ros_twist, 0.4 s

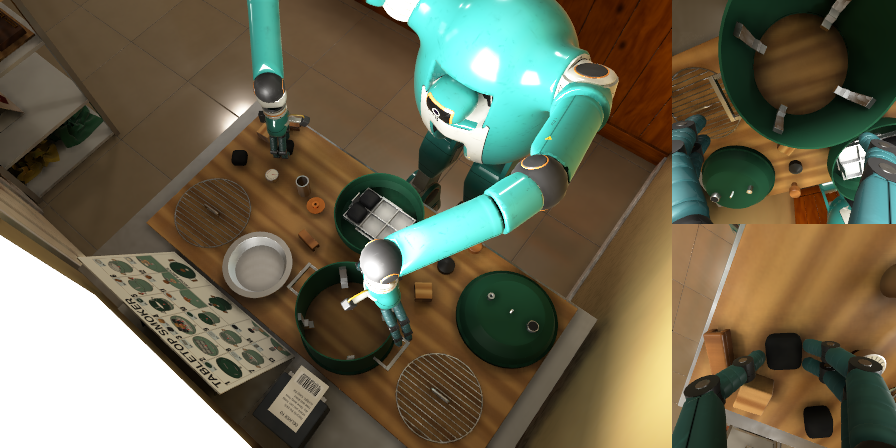R 420 -328 901, 0 0 -100, 82 58 0, 40, tips 0 -29 145, 12 28 146, -12 28 147. L 617 184 1043, -1 1 -100, -33 -94 -1, 126, tips 0 88 137, 12 -87 138, -12 -87 139. Base. Camera 863 375 2087, -27 -33 -90, -68 73 -6

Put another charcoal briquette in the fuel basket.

right_twist: {linear: {x: 0.000, y: 0.000, z: 0.005}, angular: {x: 0.00, y: 0.00, z: 0.00}}
right_gripper: {position: 0.022}
right_thumb: {thumb_x: 0.000, thumb_y: 0.031, thumb_z: -0.009}
right_index: {index_x: 0.000, index_y: -0.026, index_z: -0.004}
right_middle: {middle_x: 0.000, middle_y: -0.022, middle_z: -0.006}
left_twist: {linear: {x: 0.000, y: 0.000, z: 0.000}, angular: {x: 0.00, y: 0.00, z: 0.00}}
left_gripper: {position: 0.126}
left_thumb: {thumb_x: 0.000, thumb_y: 0.000, thumb_z: 0.000}
left_index: {index_x: 0.000, index_y: 0.000, index_z: 0.000}
left_middle: {middle_x: 0.000, middle_y: 0.000, middle_z: 0.000}
cmd_vel: {linear: {x: 0.000, y: 0.000}, angular: {z: 0.000}}
